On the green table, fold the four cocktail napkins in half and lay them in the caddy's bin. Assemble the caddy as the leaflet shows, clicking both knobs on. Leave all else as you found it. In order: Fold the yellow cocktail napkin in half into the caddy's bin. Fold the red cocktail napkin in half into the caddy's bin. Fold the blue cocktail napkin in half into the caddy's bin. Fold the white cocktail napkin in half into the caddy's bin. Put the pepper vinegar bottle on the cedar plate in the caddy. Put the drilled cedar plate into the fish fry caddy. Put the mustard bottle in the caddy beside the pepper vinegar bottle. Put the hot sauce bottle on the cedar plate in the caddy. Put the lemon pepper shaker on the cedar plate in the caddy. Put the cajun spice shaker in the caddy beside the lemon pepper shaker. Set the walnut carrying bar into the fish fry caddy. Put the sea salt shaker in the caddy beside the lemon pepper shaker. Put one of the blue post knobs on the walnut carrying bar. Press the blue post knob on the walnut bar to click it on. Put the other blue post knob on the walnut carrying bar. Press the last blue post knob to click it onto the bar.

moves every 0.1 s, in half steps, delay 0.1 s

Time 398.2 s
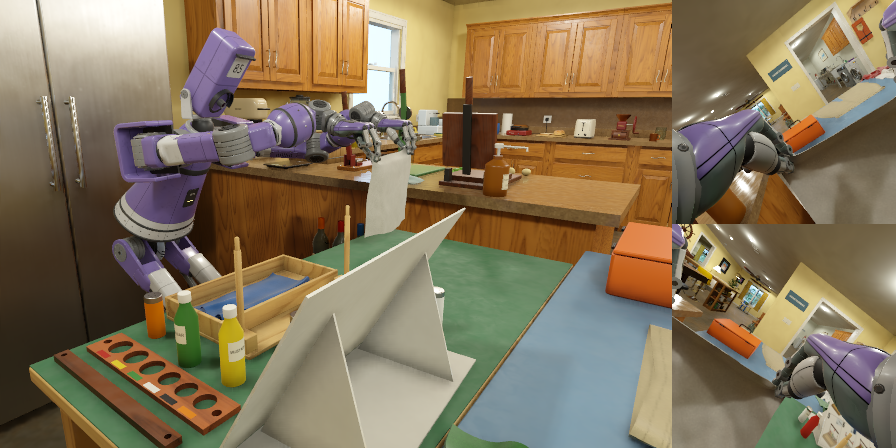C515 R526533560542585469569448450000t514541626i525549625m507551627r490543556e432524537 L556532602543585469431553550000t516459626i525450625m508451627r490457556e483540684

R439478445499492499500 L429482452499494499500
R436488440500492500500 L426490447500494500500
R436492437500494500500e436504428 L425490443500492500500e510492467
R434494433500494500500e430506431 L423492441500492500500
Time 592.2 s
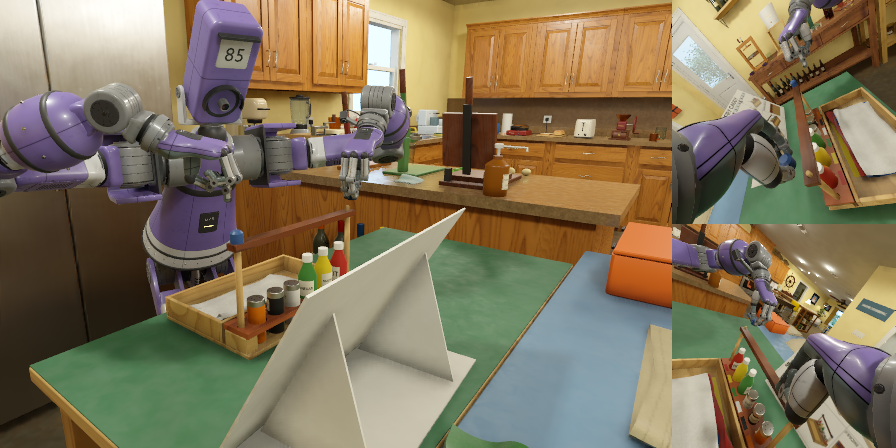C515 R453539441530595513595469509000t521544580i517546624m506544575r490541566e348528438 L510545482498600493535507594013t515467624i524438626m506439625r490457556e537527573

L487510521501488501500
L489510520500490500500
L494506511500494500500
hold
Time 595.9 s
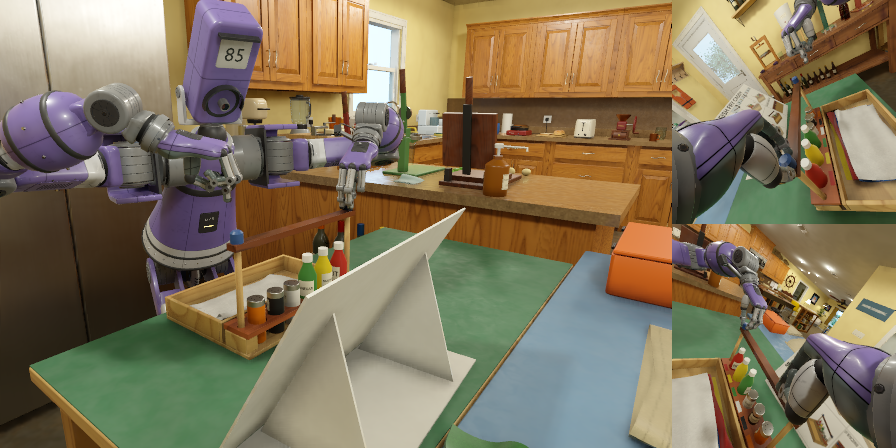C515 R453539441530595513595469509000t521544580i517546624m506544575r490541566e348528438 L508551486493599489527513595016t515469625i524437626m506438625r490457556e536531582

Lt500502500i500498500m500497500
Lt500508500i500493500m500492500r500501503
Lr500501505
Lr500501505
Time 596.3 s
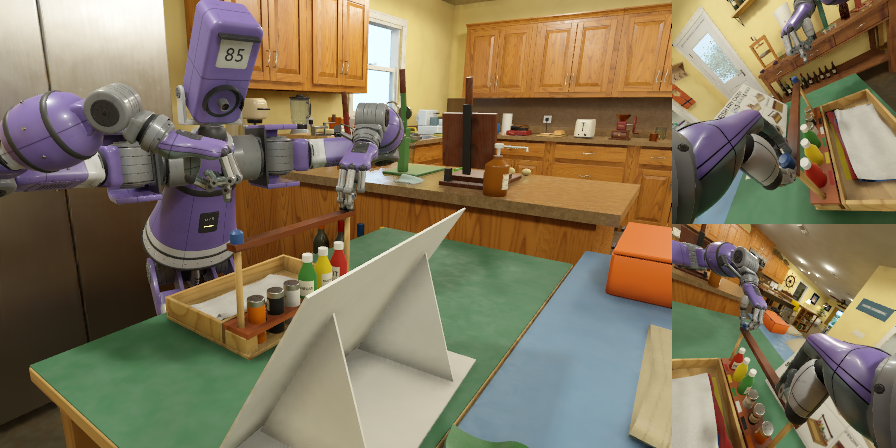C515 R453539441530595513595469509000t521544580i517546624m506544575r490541566e348528438 L508551486493599489527513595026t515474625i524432626m506432625r490458558e536531582

Lr500501506
Lr500501505
Lr500501504
hold
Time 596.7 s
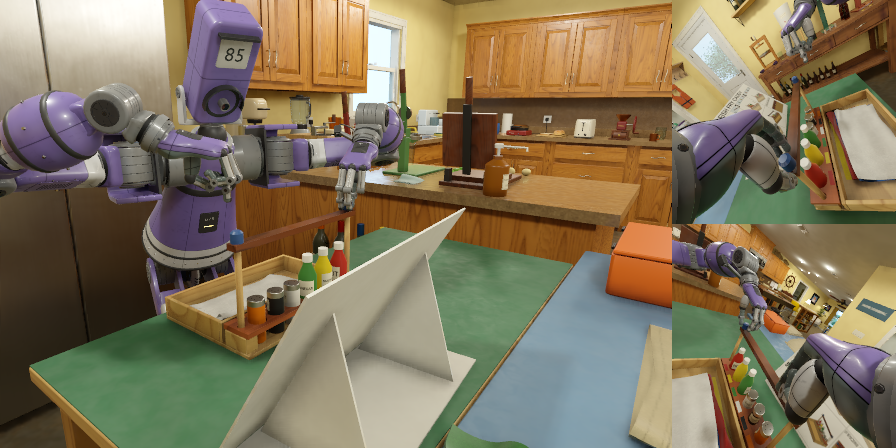C515 R453539441530595513595469509000t521544580i517546624m506544575r490541566e348528438 L508551486493599489527513595033t514477625i524429626m506429625r490459565e536531582

hold
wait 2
L500486500
L501472501503500500500
L504464507
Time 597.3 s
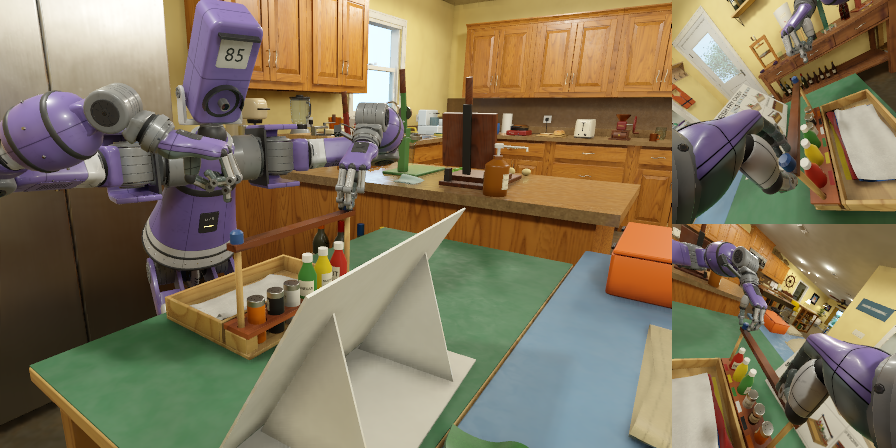C515 R453539441530595513595469509000t521544580i517546624m506544575r490541566e348528438 L508550486493599489527513595033t514477625i524429626m506429625r490460566e536530581

R501500501 L507464513501500499500
R510498507 L516464530501500496500
R518496513500498500500 L526468545501502496500t501502500i500498499m500498500
R524496518 L533480555503502497500t501508500i500493499m500492500
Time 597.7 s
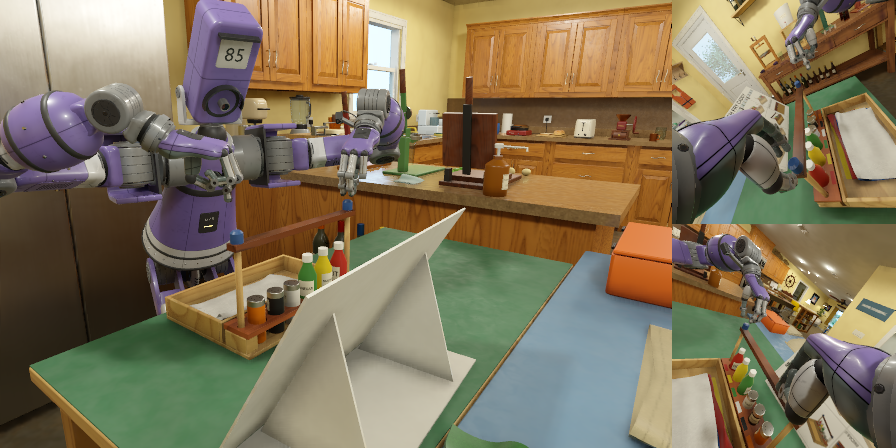C515 R454539442530595513595469509000t521544580i517546624m506544575r490541566e349528437 L510542490495599490528511595033t515477625i524429626m506429625r490460566e535529584

R526496520 L536494561503504497500t500513500i500487500m500487500
R530498524499498499500 L539500566
R534498525 L540500570501504499500i500494500
R538498529e531490491 L543500570503504500500
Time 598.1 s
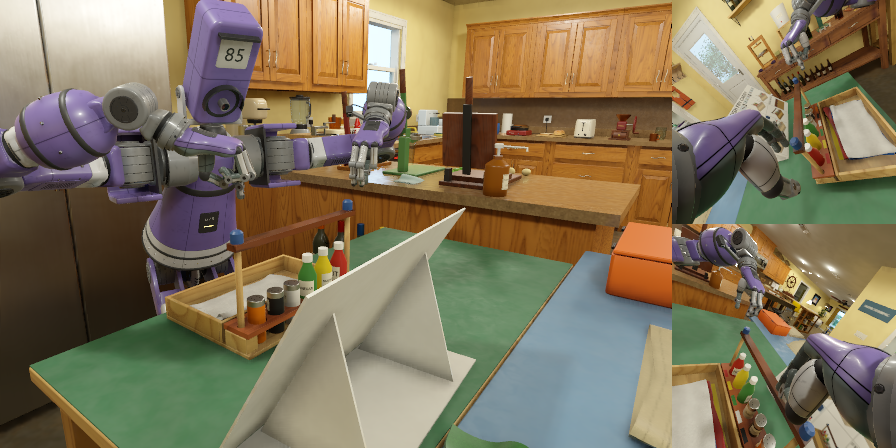C515 R460538446530595513594469510000t521544580i517546624m506544575r490541566e355527435 L518541503496600491530509595057t515489625i524416626m506417625r490460566e531530596

R543496534500498497500e537484491 L543500570503506500500
R548498536 L540502565
R553498541 L537502562503504497500
R555498543500498500500 L533502552
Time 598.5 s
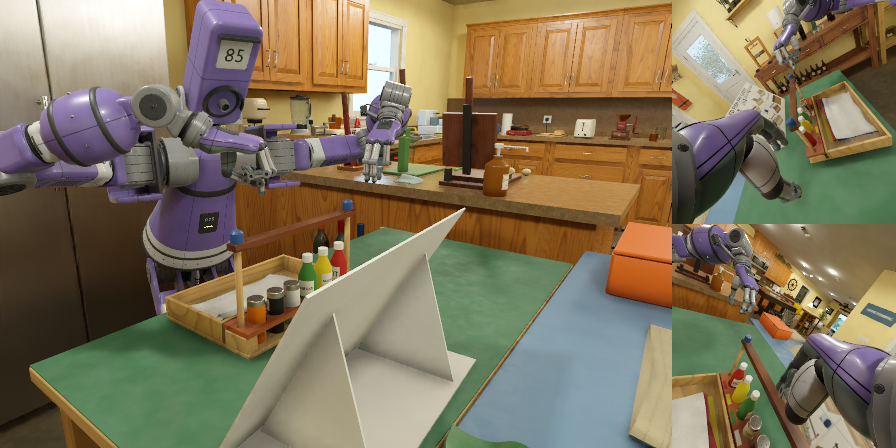C515 R469538453531594514594468511000t521544580i517546624m506544575r490541566e364524433 L527541517496600492533509594059t515490625i524416625m506416625r490460566e526531606

R558498546499498499500 L529502545
R560500548500498497500e561480495 L524500538501502499500e492510517
R561500549500498497500e564482498 L521500532
R563502550500496497500e566482501 L513500518
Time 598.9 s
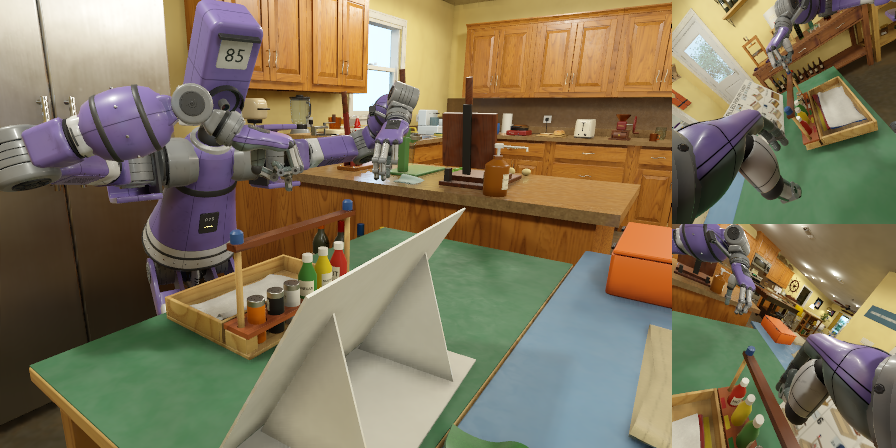C515 R481538463531594514594467513000t521544580i517546624m506544575r490541566e377521432 L532541526498600493535507593059t515490625i524416625m506416625r490460566e523533610

R561504552500496500500
R557504551500496500500 L500502500
R553504546
R547506541501498499500
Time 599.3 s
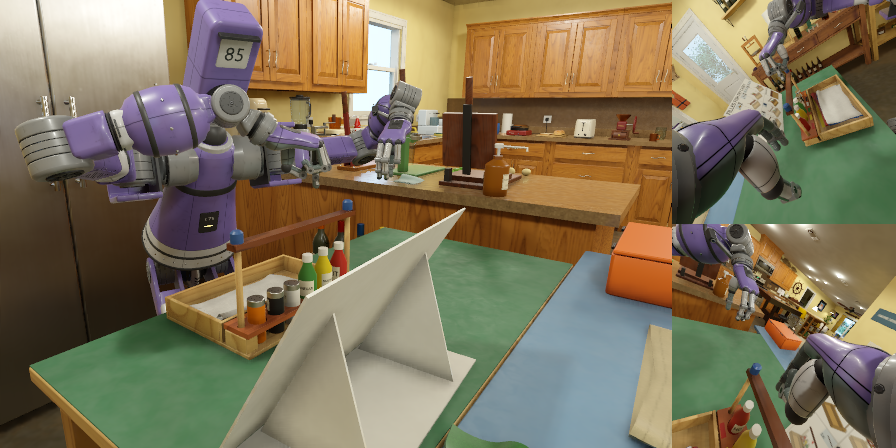C515 R494538473531594515593467515000t521544580i517546624m506544575r490541566e391518433 L534541528498600494535507593059t515490625i524416625m506416625r490460566e522533610

R543506536500498500500
R537508534499496499500e540490511
R531508528
R526510522 L500498500
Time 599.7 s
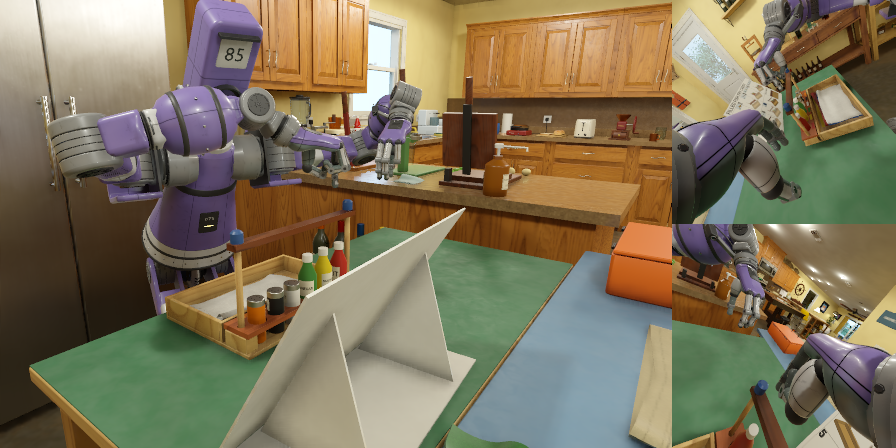C515 R502540481530594515593467518000t521544580i517546624m506544575r490541566e400516436 L534541528498600494535507594059t515490625i524416625m506416625r490460566e523533610

R521512518
R518518515
R514520514
R507514507
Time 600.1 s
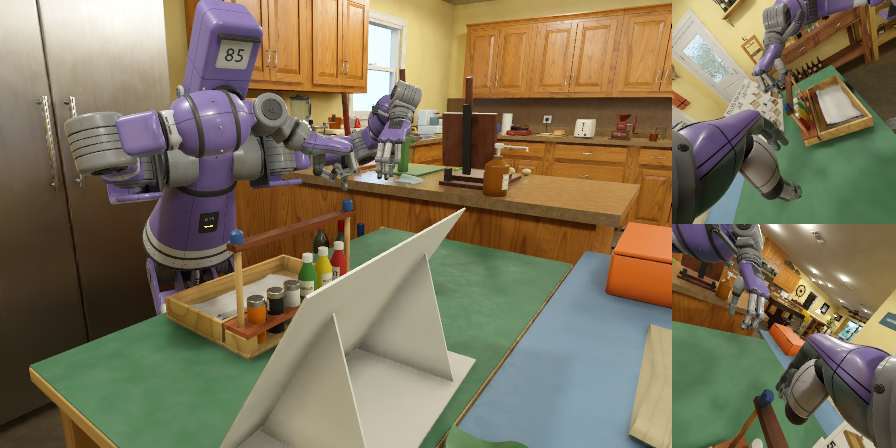C515 R507543484531594515593467518000t521544580i517546624m506544575r490541566e404517437 L534541528498600494535507593059t515490625i524416625m506416625r490460566e523533610

hold
R500500500
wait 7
R500504500
R500508500
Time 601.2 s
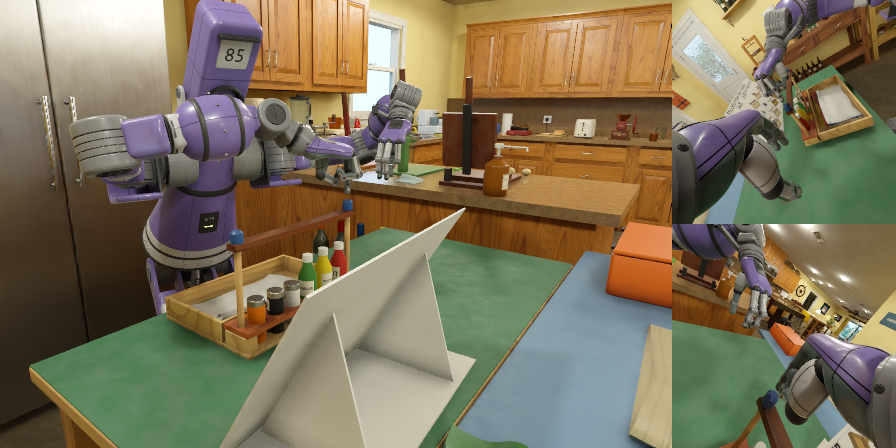C515 R507544485531594515593467518000t521544580i517546624m506544575r490541566e405518437 L534541528498600494535507593059t515490625i524416625m506416625r490460566e523533610

R500512500
R500512500
R500512500
R500508500
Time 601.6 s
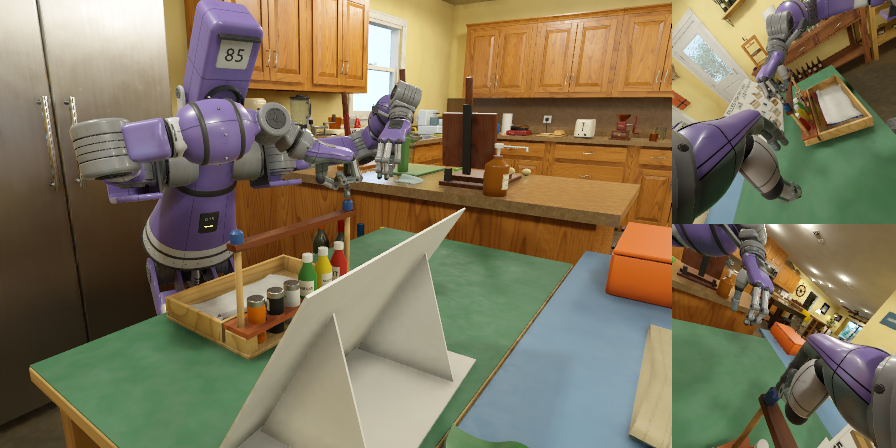C515 R507546485531594515593467518000t521544580i517546624m506544575r490541566e405519437 L534541528498600494535507594059t515490625i524416625m506416625r490460566e523533610

R500504500
hold
hold
R500504500i500502501
R500508500
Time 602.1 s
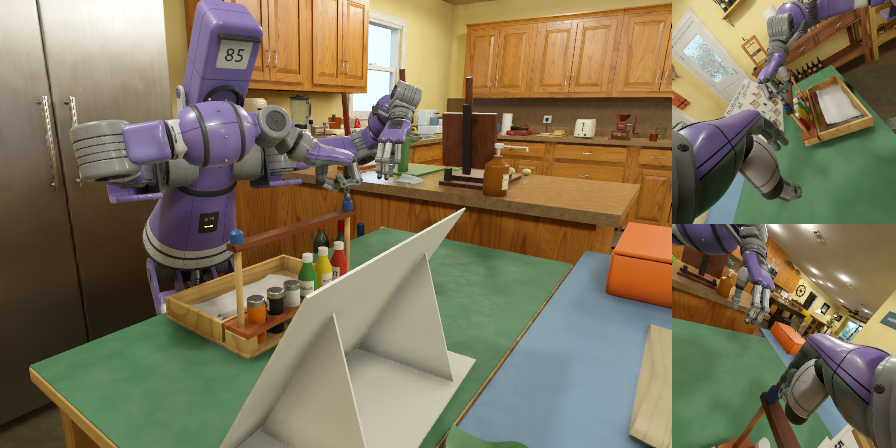C515 R507547485531594515593467518000t521544580i517547624m506544575r490541566e405519436 L534541528498600494535507593059t515490625i524416625m506416625r490460566e523533610

R500514500
R500520500
R500522500
R501526501
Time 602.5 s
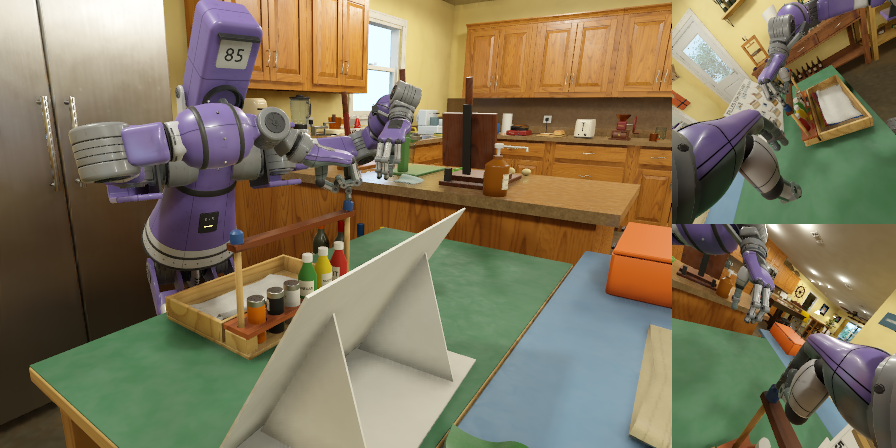C515 R507547485532593515592465517000t521544580i517549625m506544575r490541566e404520436 L533541528498600494535507593059t515490625i524416625m506416625r490460566e523533610

R501528501i500499500
R501530501
hold
R501532501
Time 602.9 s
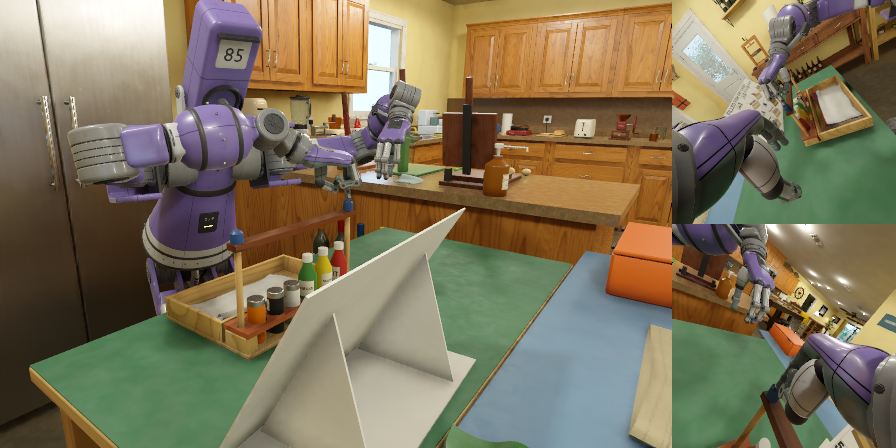C515 R507548485533593515592465517000t521544580i517549625m506544575r490541566e404521436 L533541528498600494535507593059t515490625i524416625m506416625r490460566e523533610

hold
hold
R501532501i500499500
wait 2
Ri500497499
hold
Ri500496499
hold
R503500500500500503500
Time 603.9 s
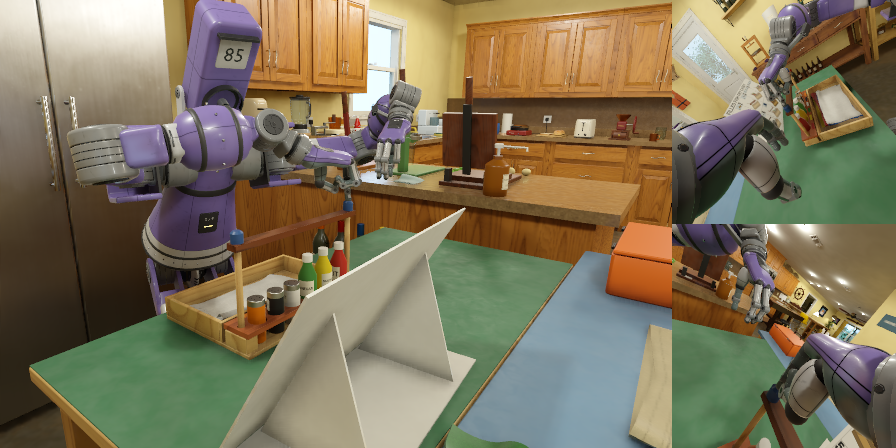C515 R507548485533593515592464517000t521544580i517549625m506544575r490541566e404521436 L533541528498600494535507594059t515490625i524416625m506416625r490460566e523533610

R503496500500500508500
R501488499500500508500
R497474500
R494468497500504506500i500501500
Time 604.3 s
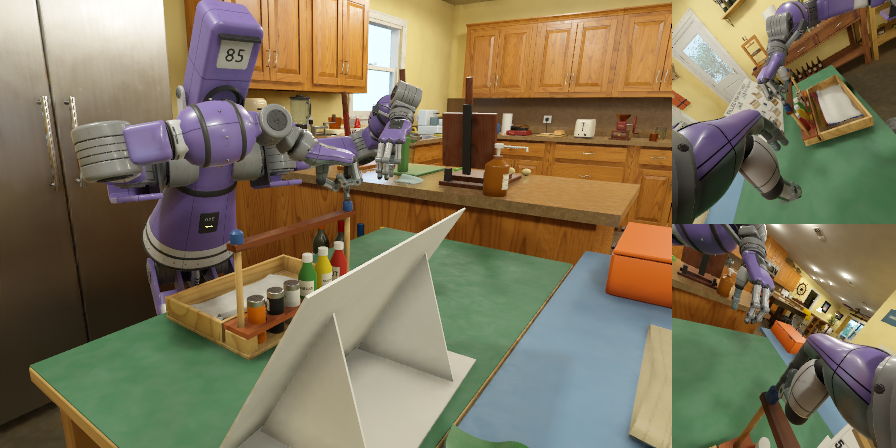C515 R507545485529594516593468517000t521544580i518546624m506544575r490541566e405519437 L534541528498600494535507594059t515490625i524416625m506416625r490460566e523533610

R493476493499512507500
R489486486497520509500
R483490477496526510500e486464506
R474492469496530513500e480460506
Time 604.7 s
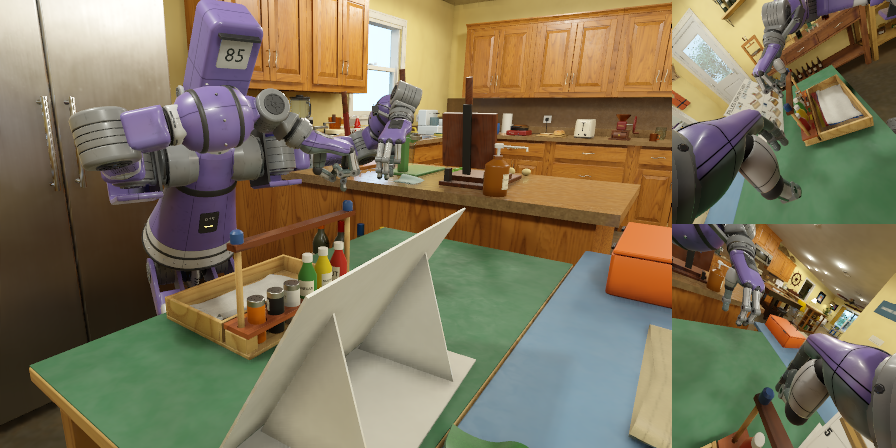C515 R504541482525596511596474506000t521544580i518545623m506544575r490541566e404513438 L534541528498600494535507593059t515490625i524416625m506416625r490460566e523533610

R467494459497532514500e475460506
R464494454497534514500e472468503
R463496449496536516500e476472504
R466498452496534516500i499504501e480474506
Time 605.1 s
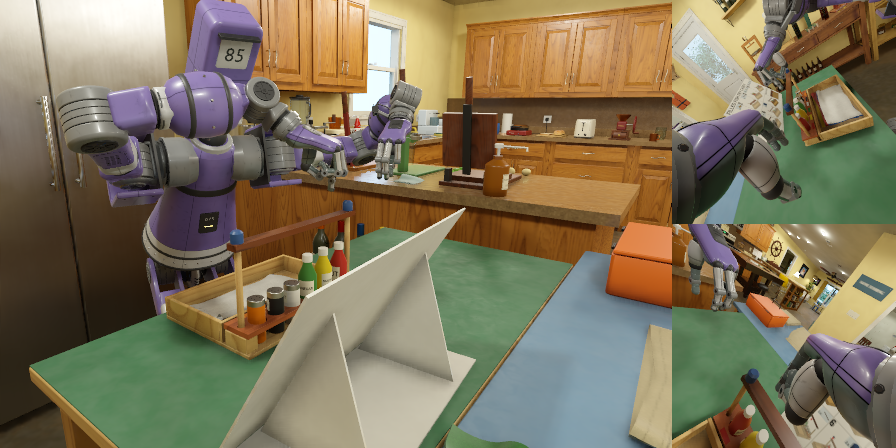C515 R497540472517598503597484482000t521544580i518545623m506544575r490541566e399506439 L534541528498600494535507593059t515490625i524416625m506416625r490460566e523533610

R469500458497534514500
R470504459500534514500i500502501
R473506462502532513500
R476508465503528511500
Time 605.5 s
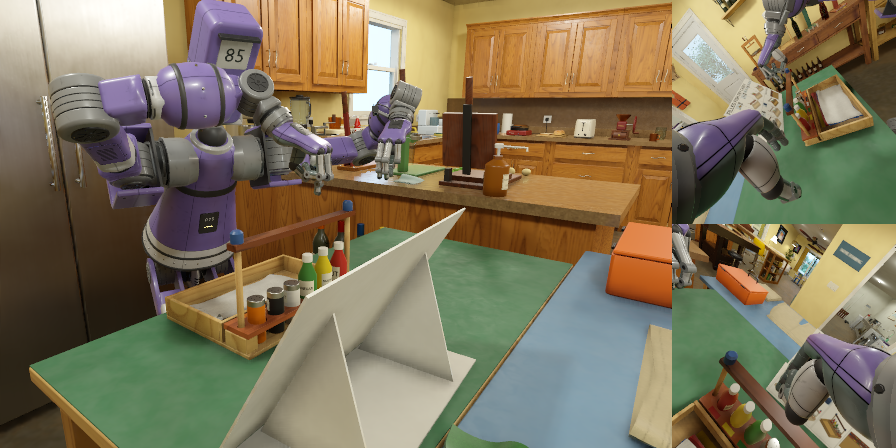C515 R490541464508600500591493460000t521544580i518546624m506544575r490541566e396502440 L534541528498600494535507593059t515490625i524416625m506416625r490460566e523533610

R479508468503526511500i499502501
R483508472501522510500
R484508476500520508500
R486508480501516507500i500501500
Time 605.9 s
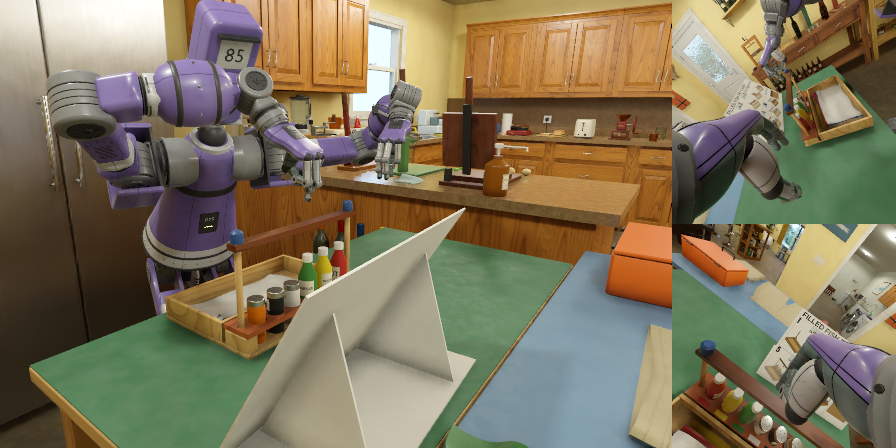C515 R486543458502600501584499445000t521544580i517547624m506544575r490541566e395501440 L534541528498600494535507593059t515490625i524416625m506416625r490460566e523533610

R489506483501514507500
R493506487501510504500e497492503
R497504494500506503500i500502501
Ri500502501
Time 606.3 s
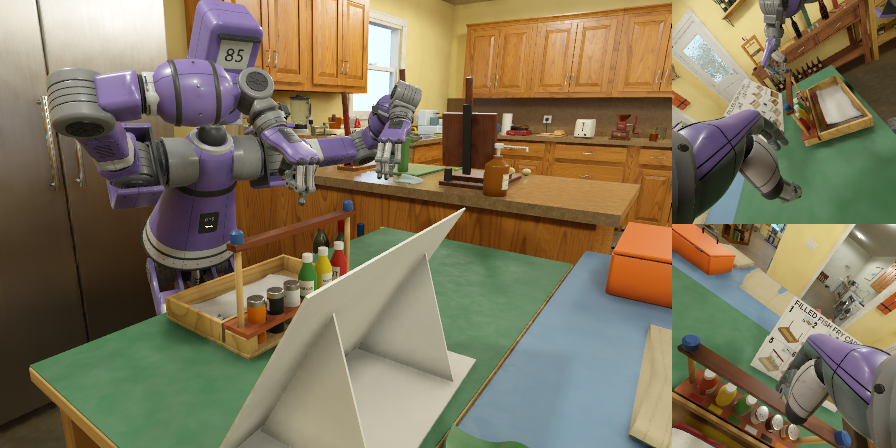C515 R484544455499600502579503439000t521544580i518546624m506544575r490541566e395500441 L534541528498600494535507593059t515490625i524416625m506416625r490460566e523533610

R500500500
hold
Rt500500501i499503501
Rt499499515i499516504m499500509
Rt497484537i501536504m498511531
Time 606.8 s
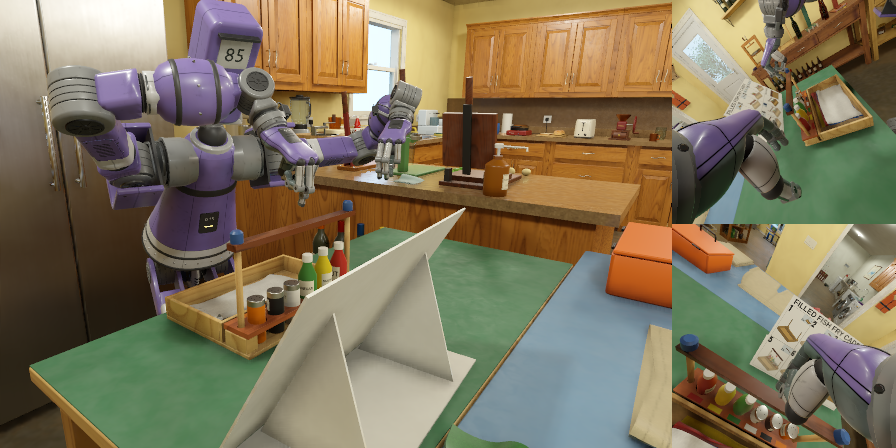C515 R484544455498600502579503439000t521544581i517549625m506544575r490541566e395500441 L534541528498600494535507593059t515490625i524416625m506416625r490460566e523533610

Rt495456542i504545501m499540547
Rt495450528i505538498m500553540
Rt497460507i505523496m502549519
Rt499480497i504514496m502529503
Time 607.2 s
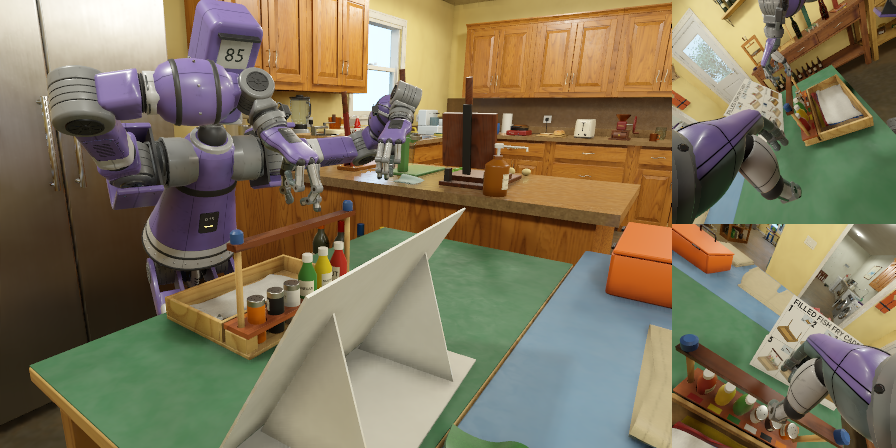C515 R484544455498600502579503439075t516500626i521596627m505586625r490541566e395500441 L534541528498600494535507594059t515490625i524416625m506416625r490460566e523533610

Rm501513499
hold
Rm500502500
hold
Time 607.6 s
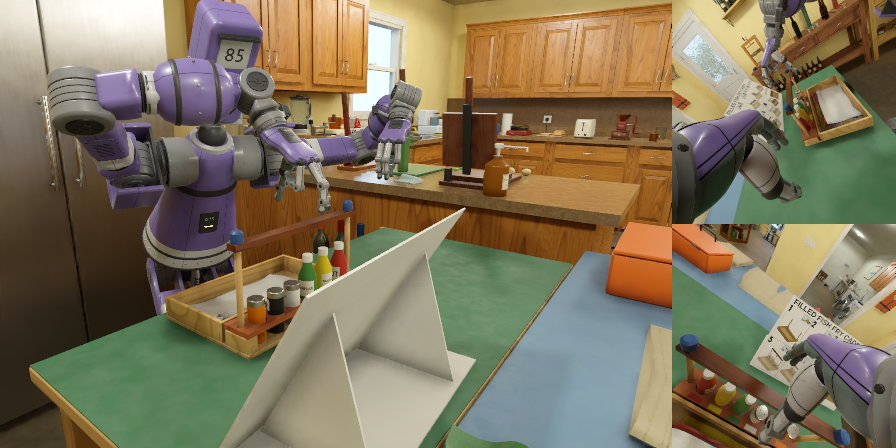C515 R484544455498600502579503439096t515488623i524605624m506606625r490541566e395500441 L534541528498600494535507594059t515490625i524416625m506416625r490460566e523533610

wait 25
R500504500t500504501i500498501m500499500
R500510500499500499500t500512502i500489502m500493500
R500516500t500517501i500484501m500488500
R500518500t500515501m500488500
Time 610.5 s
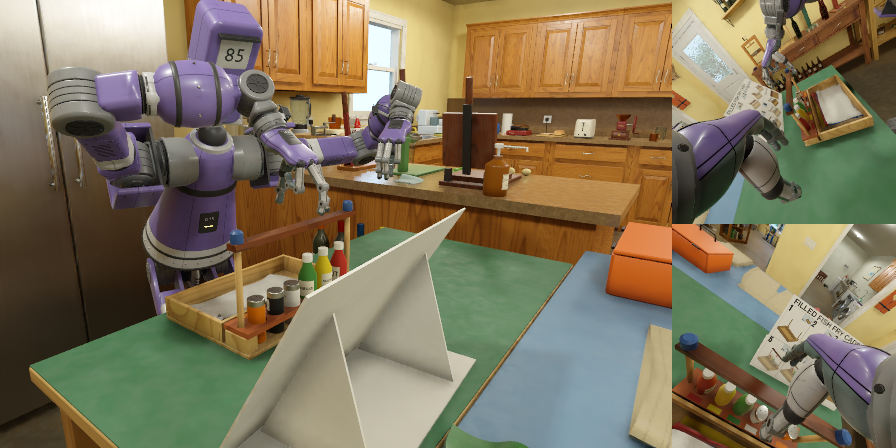C515 R484545455499600501579502439084t515498625i524595626m506600625r490541566e395500440 L534541528498600494535507593059t515490625i524416625m506416625r490460566e523533610

R500522500t500511500i500491499m500488500
R500524500499500499500t499512500i500490500m500488500
R499526501t500513500i500487500m500488500
R499526501499500499500t500505500i500489500m500488500
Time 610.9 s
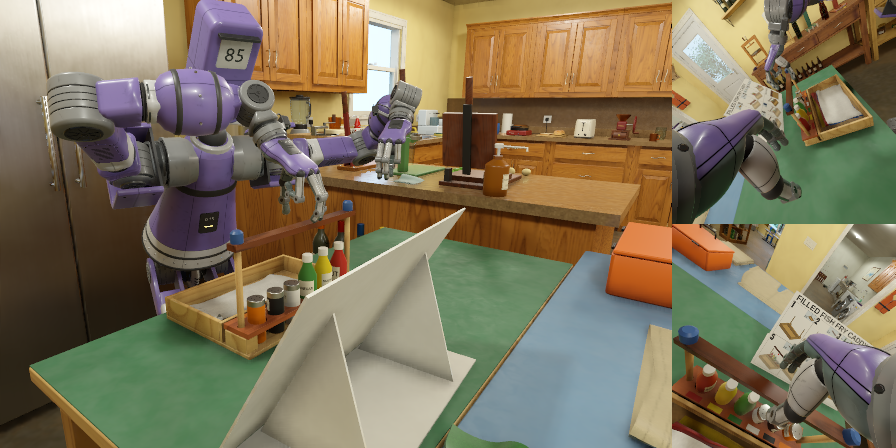C515 R484550455499600501579501439054t515514625i524581625m506584625r490541566e395503439 L534541528498600494535507593059t515490625i524416625m506416625r490460566e523533610

R500524500499500499500t500503500i500495500m500493500
R501520499t500502500i500497500m500495500
R500516500m500496500
R500512500i500498500m500498500
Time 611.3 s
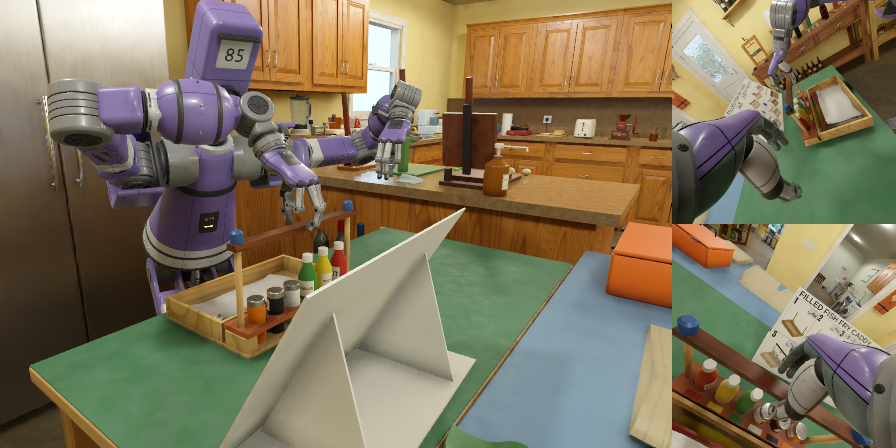C515 R484554455500600500579500439042t515518625i524575625m506576626r490541566e395505438 L534541528498600494535507594059t515490625i524416625m506416625r490460566e523533610

Rt500509498i499495499m500494498r500500498
Rt500501500i500501500m500499500r500499500
Ri500501500
Rm500502501r500500501
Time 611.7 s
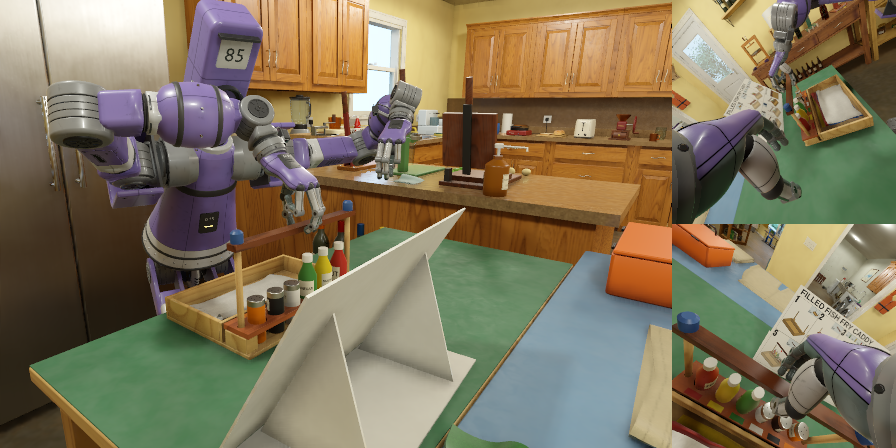C515 R484555455500600500579500439038t515520624i524574625m506574625r490540566e395505438 L534541528498600494535507593059t515490625i524416625m506416625r490460566e523533610

Rt500502500i500498500m500498500
Rt500505500i500496500m500495500
Rt500506500i500496500m500495500
Rt500505500i500496500m500495500
Rt500504500i500496500m500495500
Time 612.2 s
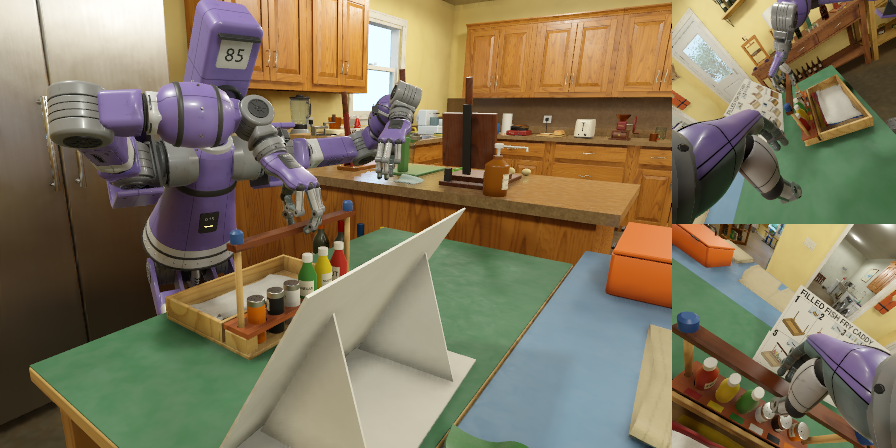C515 R484555455500600500579500439030t515525624i524570625m506569625r490540566e395505438 L534541528498600494535507593059t515490625i524416625m506416625r490460566e523533610

Rt500504500i500496500m500495500
Rt500504500i500496500m500495500
Rt500502500i500496500m500495500
Rt500499500i500496501m500500499
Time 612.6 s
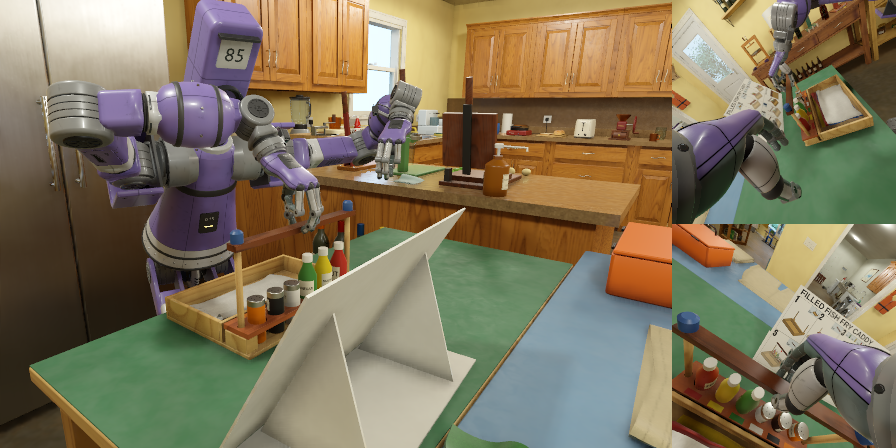C515 R484555455500600500579500439022t515528625i524565625m506564626r490540566e395505438 L534541528498600494535507593059t515490625i524416625m506416625r490460566e523533610

Ri500495500m500500499
Rt501512497i499496499m500494498r500500499
Rt502524492i499493496m499489496r500500497
Rt503531488i498489495m499486494
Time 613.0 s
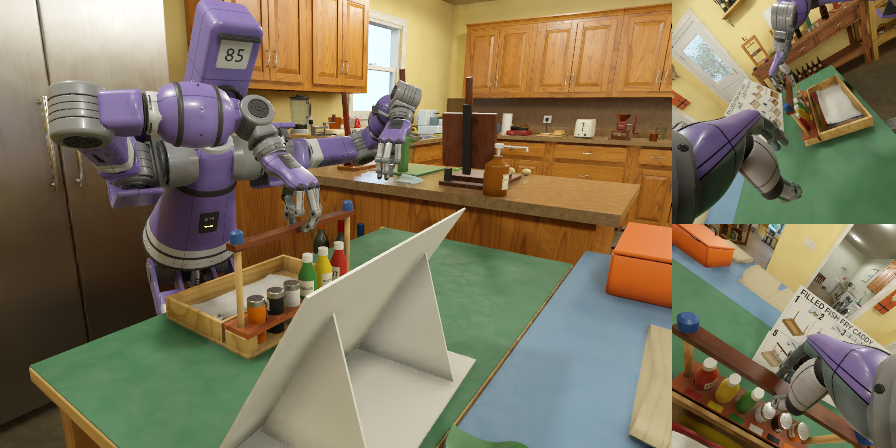C515 R484555455500600500579500439020t515528625i524563626m506563625r490540565e395505438 L534541528498600494535507594059t515490625i524416625m506416625r490460566e523533610

Rt503529489i498488495m499486494r500500497
R500500500r500500497
Rt503527490
Rr500500497
